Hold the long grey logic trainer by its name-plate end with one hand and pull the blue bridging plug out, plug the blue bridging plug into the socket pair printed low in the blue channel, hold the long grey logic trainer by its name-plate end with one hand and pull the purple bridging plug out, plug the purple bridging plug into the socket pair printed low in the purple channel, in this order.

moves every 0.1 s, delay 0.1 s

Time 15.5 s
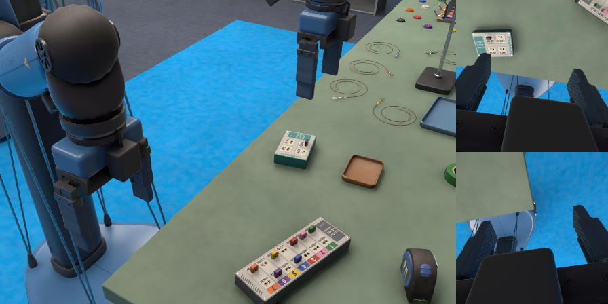C535 R465601357500600500446500416094e414568413 L539590429500600500447500415094e487551486

hold
R503498501499498499500 L500498498499503500500
R508495502499495497500 L501496495498507499500
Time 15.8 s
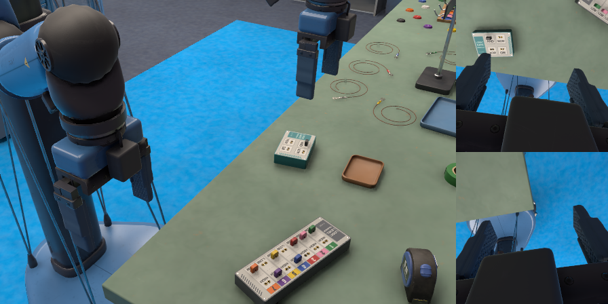C535 R466601357501600499447500415094e414568413 L539590428500600499445499416094e487551486

R513491503499492495500 L501494492497512498500
R517488504499490494500 L501492489496515498500
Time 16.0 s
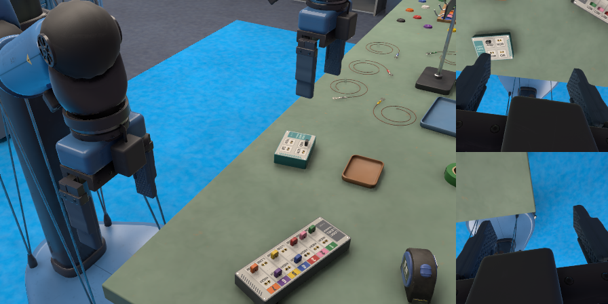C535 R468599358504600499453501412094e414567413 L539589426501600497438499422094e487550486

R520488505500489495500 L502491487495517498500
R520488504501489495500 L502491488495518498500
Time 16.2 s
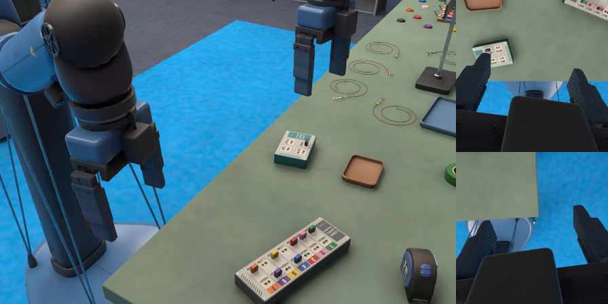C535 R473596359508600499460502408094e416567413 L540586423502600493428497431094e487549485

R520488504501489495500 L502491488496517498500
R520487505501489496500 L502491487496517498500
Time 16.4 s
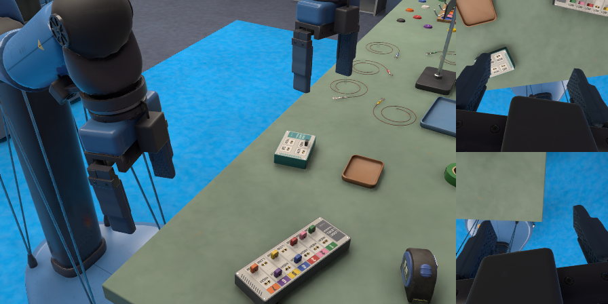C535 R476594360511599500466504406094e417566412 L540585422502600490421496439094e488549485

R519487505501488496500 L502491487495517498500
R519488504501488495500 L501491488495517498500
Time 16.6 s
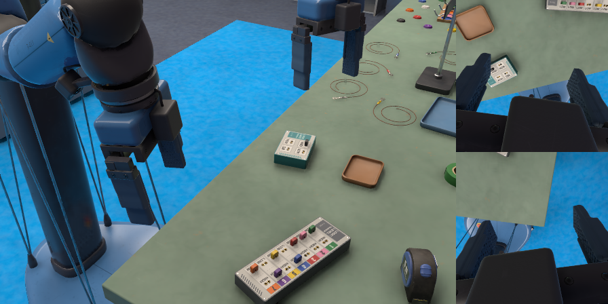C535 R482591361515599503478506403094e420564410 L541583418502599486412495453094e489548484

R519488505501489495500 L501491489495517498500
R519487505501489495500 L501491488495518498500
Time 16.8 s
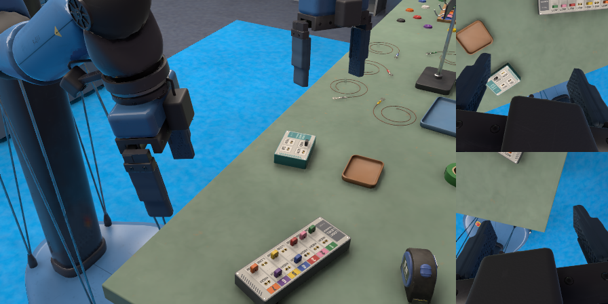C535 R486588362518598505487508401094e422563409 L541581415502598482406495465094e489547483

R520487505500489495500 L502491488496518498500
R520487505500489495488 L502491488496517498500
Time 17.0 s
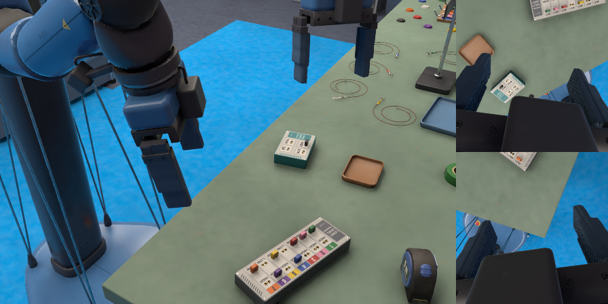C535 R491585363521597507496508400094e424561408 L541579412500598479402496479094e490545482

R519487505501489495500 L501491488495517498500
R519488505501489495475 L501490488495517498500
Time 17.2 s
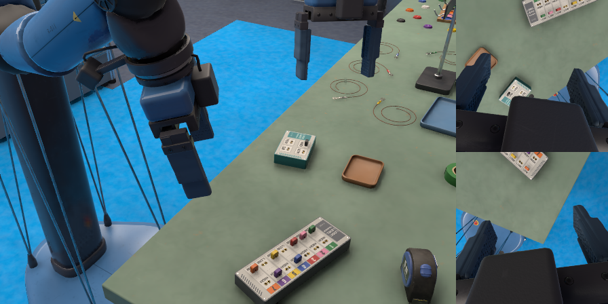C535 R495582364524597510505509400094e427559407 L542577410499597475400497492094e491543481

R519487505500489494500 L501490488495517498500
R519487505500489494466 L500491488495517499500
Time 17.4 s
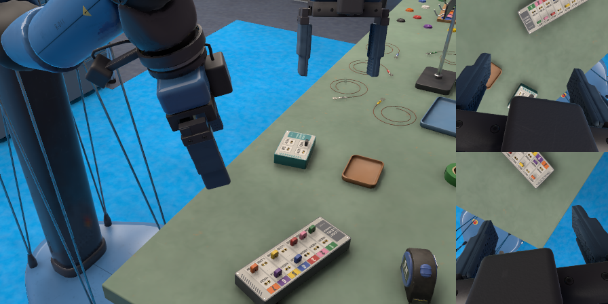C535 R499580365528595512514509401077e429558406 L542575407497596472400498506094e493541480

R519487505500489495500 L500491488495517498500
R519487505500489495482 L501491488495517498500
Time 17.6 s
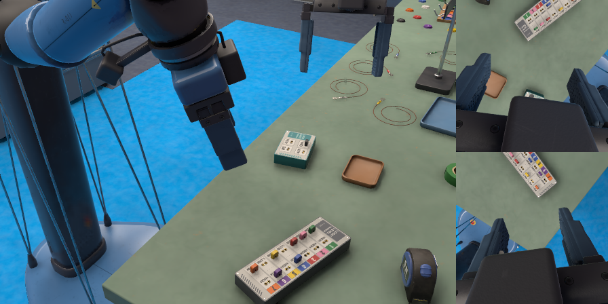C535 R504577366530594515523508403057e431556405 L542573404494595469402500519094e494539479

R519487505500489494500 L501490488495517498500
R519488505501488494488 L501491489496517498500
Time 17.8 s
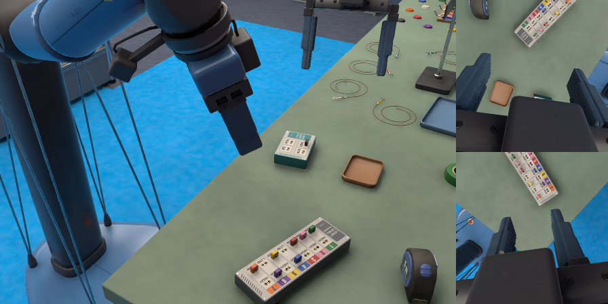C535 R508574367533593517531507405044e433554404 L542571401491594466405502532094e495536478

R519487505501488495500 L501491489496517498500
R519486505500489495487 L500490488495517498500
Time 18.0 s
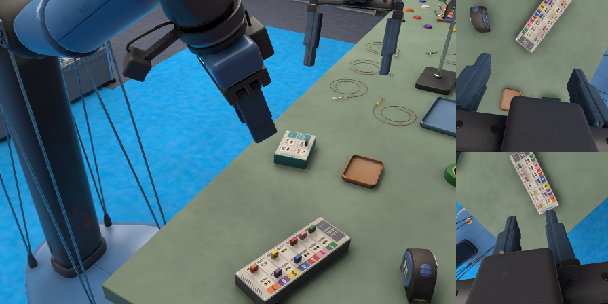C535 R512571369534591521540506409032e436551402 L542569399488593465411505545094e497533476

R518487506500489495500 L500490489495517498500
R518487506500489495500 L501490489495517498500
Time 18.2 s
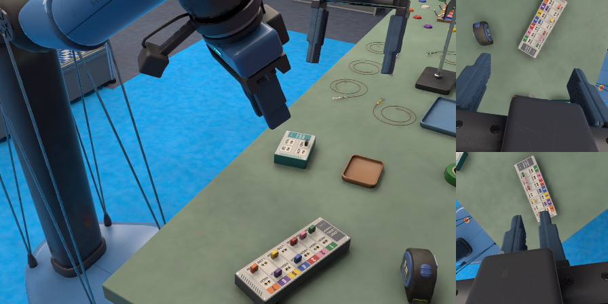C535 R517568370536590525548504413019e438548401 L542567396484592464418508556094e499529475

R517488505500490495500 L501491490495516498500
R516489505501490495500 L500492490496515498500
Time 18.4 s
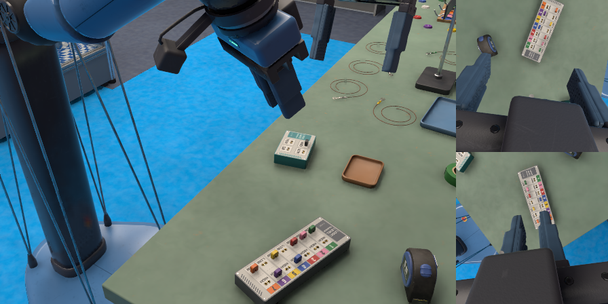C535 R520566371537589527554503416019e440547401 L543565394481591463424511564094e499527474

R513491504501492496500 L500493492497513499500
R510492503500494497500 L500494494497510499500
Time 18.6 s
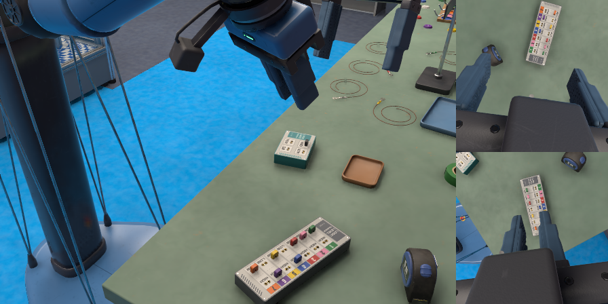C535 R523564372538588530560502420019e442544400 L543564392478590462432513572094e501522473

R506495502500496498500 L500496497498505499500
hold
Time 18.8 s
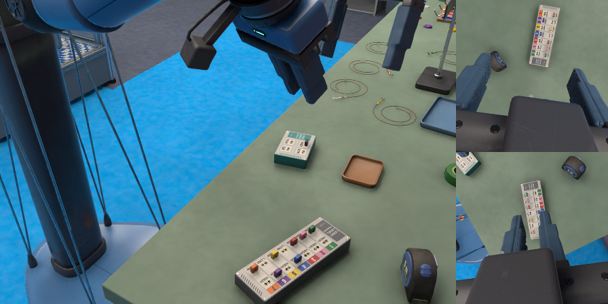C535 R525563372538587532564500423019e444541399 L543563391476589462437516576094e502518471

hold
L499500500500500500500
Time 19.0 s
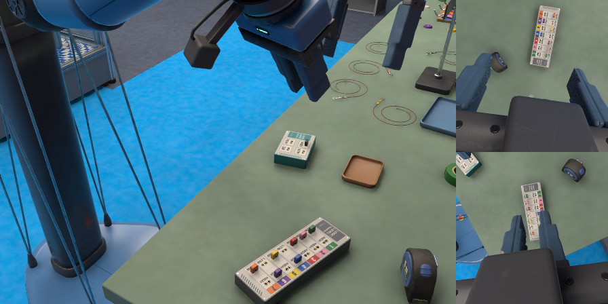C535 R525563372538587532564500423019e444541399 L543562391477589462437516576094e502518471

hold
hold
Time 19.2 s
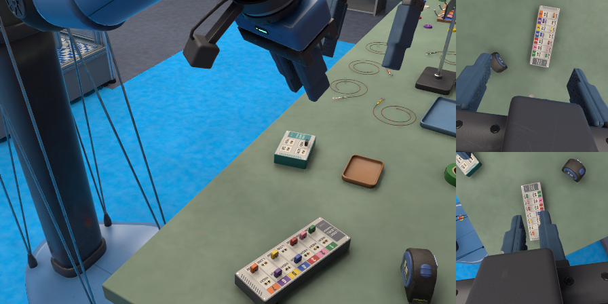C535 R525562372538587532564500423019e444541399 L543563391476589462437516576094e502518471

R500501500 L500501500
R500504500e500505500 L500504501e500504500
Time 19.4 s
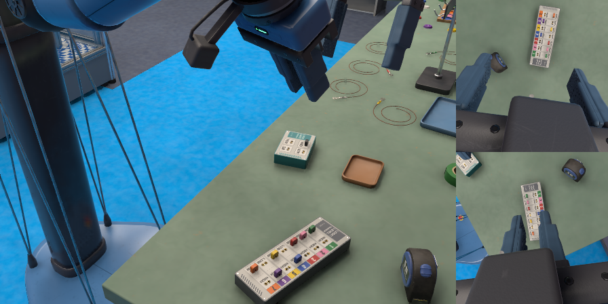C535 R525563372538587532564500423019e444541399 L543563391476589462437516576094e502518471

R500509500e500510500 L500508501e500509500
R500513500e500514500 L500512500e500513500
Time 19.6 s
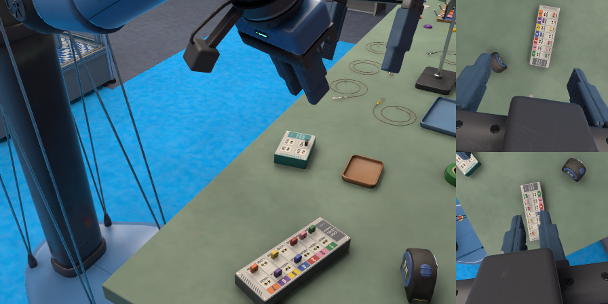C535 R525565372538587532564500423019e444543399 L543565391476589462437516576094e502520471

R500516500e500518500 L500516500e500517500
R500520500e500521500 L500521500e500520500
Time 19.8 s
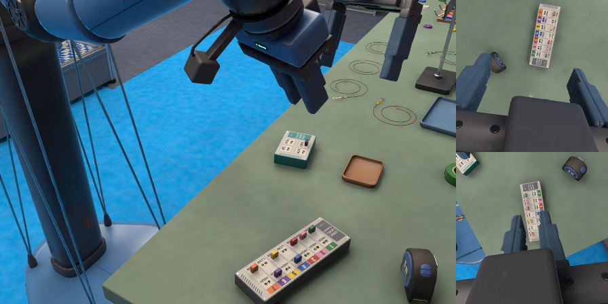C535 R525569372538587532564500423019e444547399 L543568391476589462437516576094e502524471

R500524500e499523501 L500524500e500521500
R500526500e499523501 L500525500e500521500
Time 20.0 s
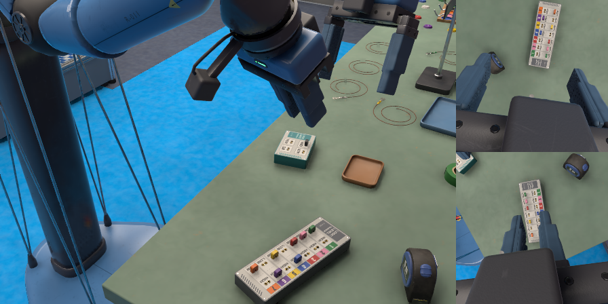C535 R526574372538587532564500423019e444552399 L543574391476589462437515576094e502528471

R499524501e499522501 L500524500e500521500
R499520501e499521501 L499521501e500521500
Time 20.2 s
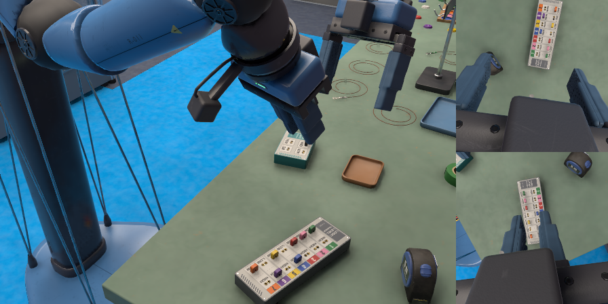C535 R525580372538587532564500423019e443557399 L543580391476589462437516576094e502533471

R500517500e500519500 L499518501e500520500
R500518500e500519500 L500518500e500519500
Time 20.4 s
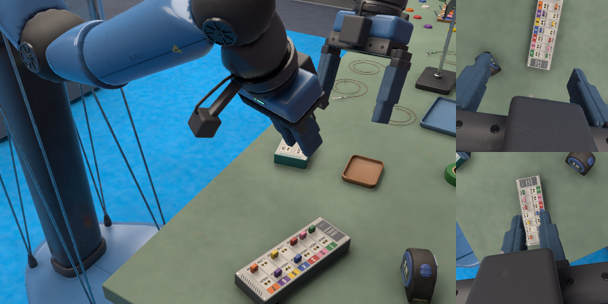C535 R525584372538587532564500423019e444561399 L543584391476589462437516576094e502538472

R500518500e500520500 L500518500e500519500
R500519500e500521500 L500519500e500520500
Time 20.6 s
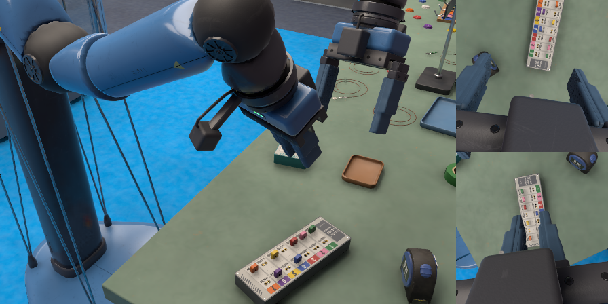C535 R525587372538587532564500423019e444564399 L543587391476589462437516576094e502540472

R500520500e500521500 L500521500e500521500
R499522500e499522501 L500522500e500521500
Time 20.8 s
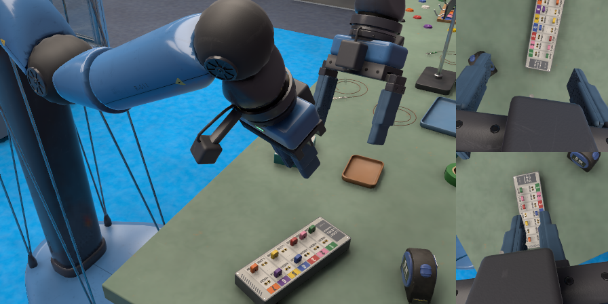C535 R526593372538587532564500423019e444571399 L543593391476589462437516576094e502547471

R499520501e499521500 L499520500e500520500
R500518501e500520500 L499518501e500520500
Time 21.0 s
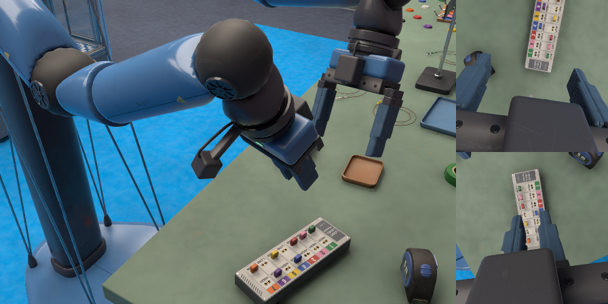C535 R525598372538587532564500423019e443575399 L543598391476589462437516576094e502551471

R500519500e500520500 L499519501e500520500
R500519500e500520500 L500519500e500519500
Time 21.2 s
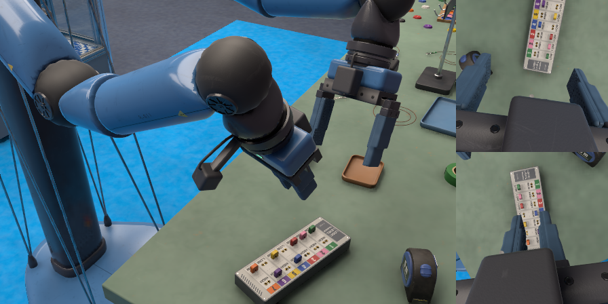C535 R525602372538587532564500423019e444580399 L543602391476589462437515576094e502556472

R500519500e500520500 L500519500e500519500
R500520500e500520500 L500520500e500520500
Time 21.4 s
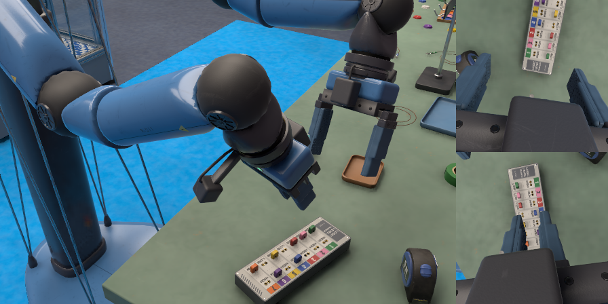C535 R525607372538587532564500423019e444584399 L543607391476589462437516576094e502560471

R500520500e500521500 L500520500e500520500
R499519500e500521500 L500519500e500520500
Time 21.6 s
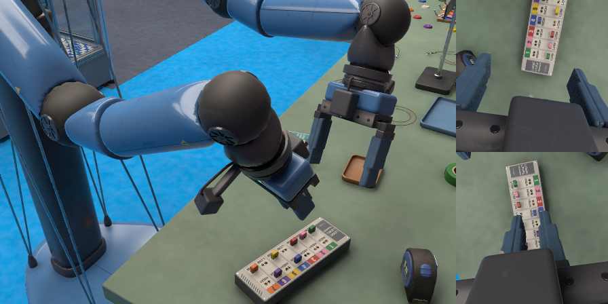C535 R526611372538587532564500423019e444589399 L543611391476589462437516576094e502565471

R499519500e500521500 L500519501e500521500
R500520500e500521500 L499520501e500521500
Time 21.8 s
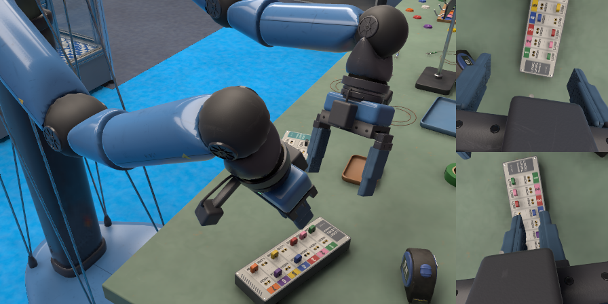C535 R525616372538587532564500423019e444593399 L543616391476589462437516576094e502570471

R500521501e500521501 L499521500e500520500
R500520501e500520501 L500520500e500519500
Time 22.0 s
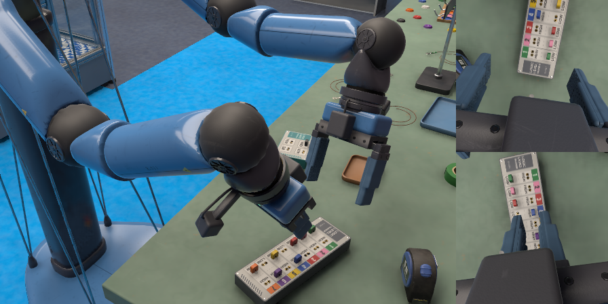C535 R525620372538587532564500423019e444598399 L543621391476589462437515576094e502574471

R500519500e500520500 L500518500e500519500
R500517500e500520500 L500517500e500520500
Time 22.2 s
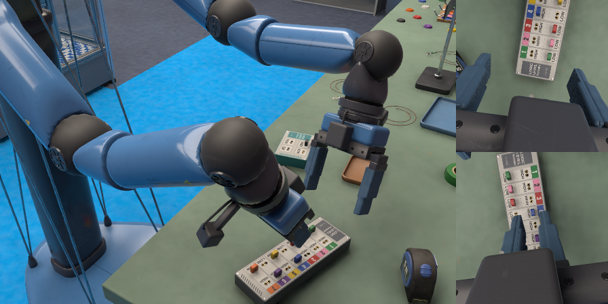C535 R525624372538587532564500423019e444600399 L543624391476589462437516576094e502576471

R499514500e501519499 L500515500e500520500
R500510500e501515499 L500511500e500515500
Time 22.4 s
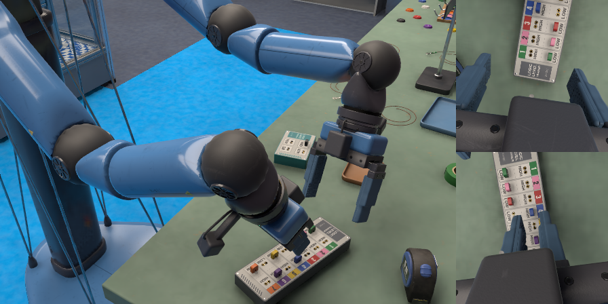C535 R525628372538587532564500423019e444605399 L543628391476589462437516576094e502581471

R500506500e500508500 L500506500e500508500
hold
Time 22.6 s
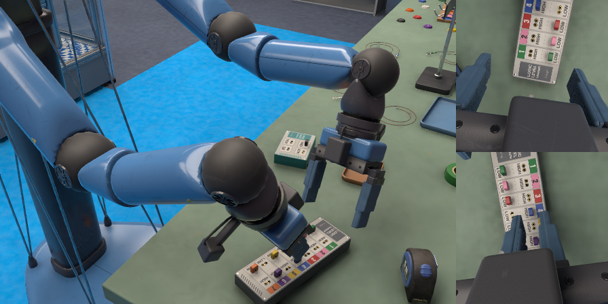C535 R526630372538587532564500423019e444609399 L543630391476589462437516576094e502585471

L499500501
L499500501
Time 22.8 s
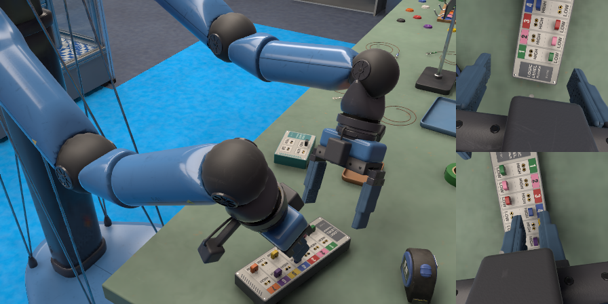C535 R525630372538587532564500423019e444609399 L543630391476589462437516576094e502585471

hold
R500501500
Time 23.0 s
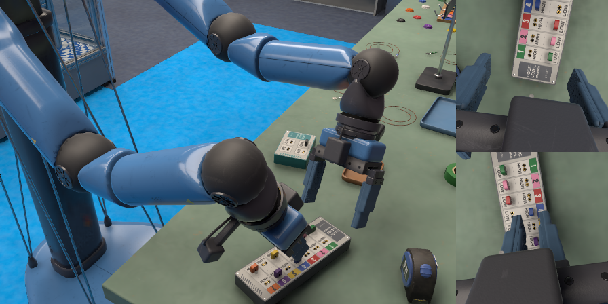C535 R525630372538587532564500423019e444609399 L543630391477589462437516576094e502585471

R501501501 L499502500
R502502503 L496509499501500500500
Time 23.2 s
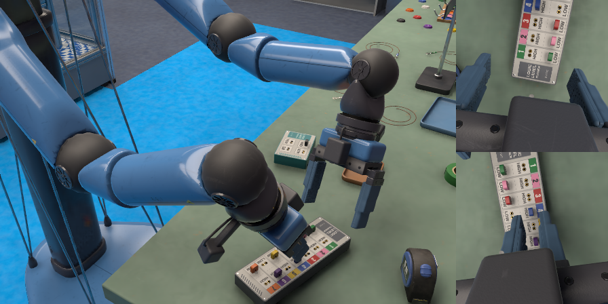C535 R526630372538587532564500423019e444609399 L543630391476589462437516576094e502586471

R504504506 L494517498
R506507507 L496522498
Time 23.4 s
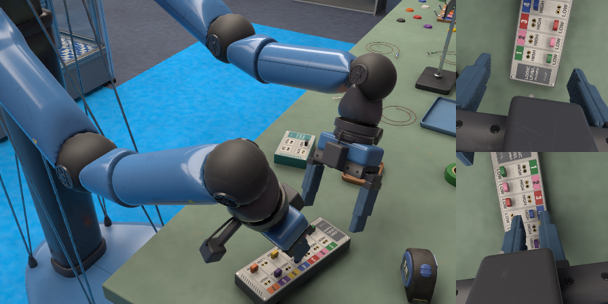C535 R526631374538587532564500423019e444609400 L541634390476590463437515576094e501586471

R507509507 L498524500500500501488
R505509505 L500519500
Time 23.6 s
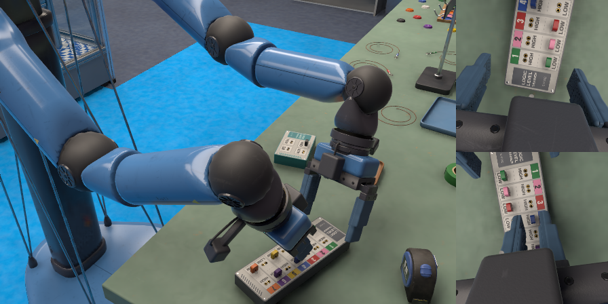C535 R528633375538587532564501423019e445609400 L541639390476590463437514576094e501587471

R502507503 L500512500
R500503501 L500506500
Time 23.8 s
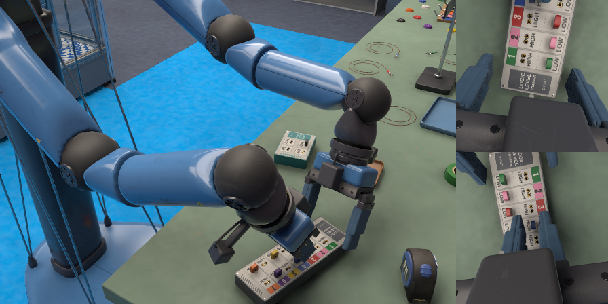C535 R529634376538587532564500423019e445609401 L541642390475589463437514576083e502586471

hold
hold
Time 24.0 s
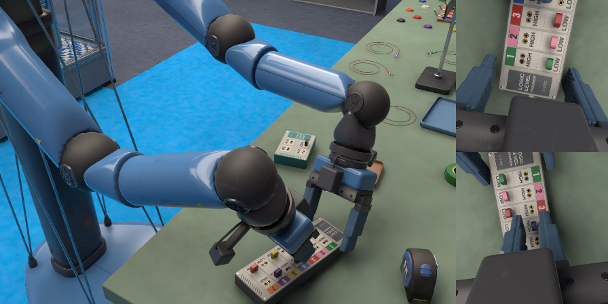C535 R529635376538587532564500423019e445610401 L541643390476590463437514576082e502586471

L500499500500500500460
L500500501500500500460
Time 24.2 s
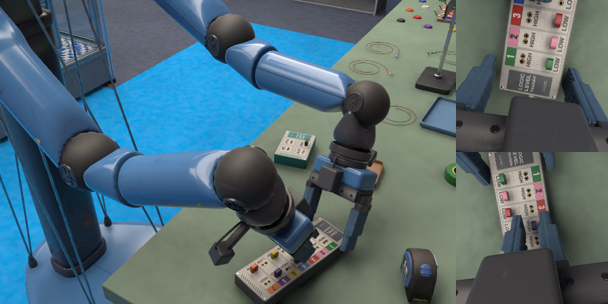C535 R529635376538587532564500423019e445610401 L541643390476590463437514576075e502586471

L500500500500500500460
L499500500500500500490
